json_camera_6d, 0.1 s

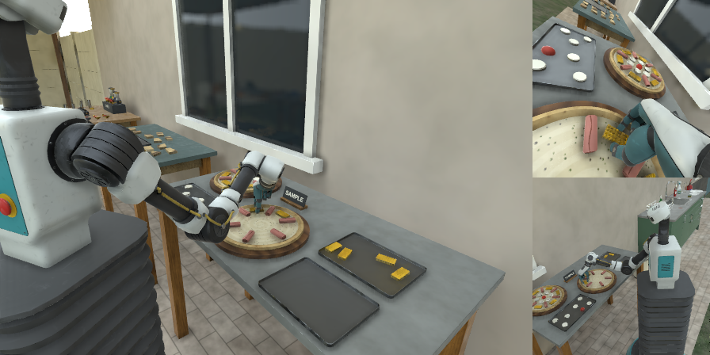R -36 114 1220, -13 93 33, -16 -35 92, 13, tips 15 26 124, 15 63 126, 7 44 69, -10 41 61, -21 40 55. Base. Camera 585, 0 -93 -36
{"arm": {"position": [-0.036, 0.114, 1.220], "rotation": [-0.979, -0.067, -0.194, -0.159, -0.353, 0.922], "gripper": 0.013, "thumb": [0.015, 0.026, 0.124], "index": [0.015, 0.063, 0.126], "middle": [0.007, 0.044, 0.069], "ring": [-0.010, 0.041, 0.061], "little": [-0.021, 0.040, 0.055]}, "base": [0.000, 0.000, 0.000]}

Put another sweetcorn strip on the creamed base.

{"arm": {"position": [-0.036, 0.112, 1.220], "rotation": [-0.979, -0.066, -0.194, -0.159, -0.353, 0.922], "gripper": 0.016, "thumb": [0.015, 0.023, 0.125], "index": [0.015, 0.066, 0.126], "middle": [0.006, 0.044, 0.068], "ring": [-0.010, 0.040, 0.062], "little": [-0.021, 0.040, 0.055]}, "base": [0.000, 0.000, 0.000]}
